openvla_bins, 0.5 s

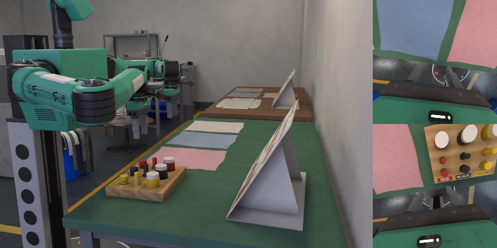R -166 33 1265, 2 97 22, -28 22 -93, 60. L -66 -46 1619, 2 98 21, -29 21 -93, 59. Base. Camera 1250, -2 -98 -22

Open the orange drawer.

128 128 128 128 128 128 138 128 128 128 128 128 128 138 56 224 128
